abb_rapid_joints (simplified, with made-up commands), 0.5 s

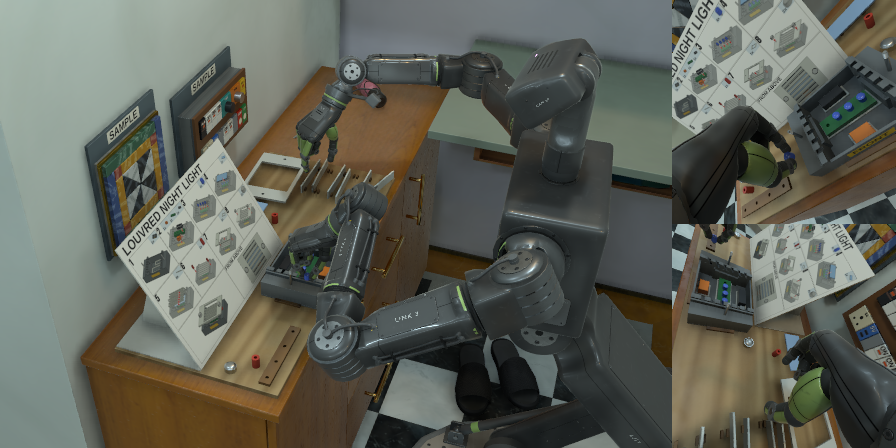R joints 89 59 -88 80 113 -62 -41, 548 -299 143, 0 1 -100, 55 83 0, 36, tips 15 11 124, 15 82 126, 6 43 74, -10 40 66, -22 39 59. L joints 62 19 -68 114 28 -108 67, 463 35 101, 4 14 -99, -100 5 -3, 1, tips 15 -37 124, 16 -59 125, 6 -45 63, -10 -43 56, -22 -42 51. Torso joints 355. Base. Camera 60 1225 1181, 22 -76 -61, -96 -29 2
T_ROB_R: MoveAbsJ [89.4,59.0,-87.9,80.1,113.0,-62.0,-41.0], v10, fine, tool0;
T_ROB_R: g_MoveTo 36.3;
T_ROB_R: Set_thumb [14.8,11.4,124.2];
T_ROB_R: Set_index [15.4,82.1,125.6];
T_ROB_R: Set_middle [5.9,43.4,74.2];
T_ROB_R: Set_ring [-9.6,40.3,65.5];
T_ROB_R: Set_little [-21.6,38.8,59.2];
T_ROB_L: MoveAbsJ [62.2,18.9,-68.3,114.4,27.6,-108.2,66.6], v10, fine, tool0;
T_ROB_L: g_MoveTo 0.5;
T_ROB_L: Set_thumb [15.4,-36.6,124.1];
T_ROB_L: Set_index [16.0,-58.8,125.1];
T_ROB_L: Set_middle [6.1,-45.5,62.7];
T_ROB_L: Set_ring [-10.0,-42.6,56.1];
T_ROB_L: Set_little [-21.9,-41.9,50.9];
Set_torso [355.3];
Set_base [0.0,0.0,0.0];

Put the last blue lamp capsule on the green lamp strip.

T_ROB_R: MoveAbsJ [89.4,59.0,-87.9,80.3,112.9,-61.9,-40.8], v10, fine, tool0;
T_ROB_R: g_MoveTo 36.5;
T_ROB_R: Set_thumb [14.8,11.5,124.2];
T_ROB_R: Set_index [15.4,82.0,125.6];
T_ROB_R: Set_middle [5.9,43.5,74.3];
T_ROB_R: Set_ring [-9.6,40.2,64.8];
T_ROB_R: Set_little [-21.4,38.9,59.3];
T_ROB_L: MoveAbsJ [62.0,9.3,-72.2,98.7,22.2,-100.3,66.5], v200, fine, tool0;
T_ROB_L: g_MoveTo 0.0;
T_ROB_L: Set_thumb [17.1,-48.6,120.1];
T_ROB_L: Set_index [17.6,-47.8,121.3];
T_ROB_L: Set_middle [6.1,-45.4,62.6];
T_ROB_L: Set_ring [-10.5,-42.1,56.6];
T_ROB_L: Set_little [-21.4,-41.4,51.2];
Set_torso [356.2];
Set_base [0.1,0.0,0.0];
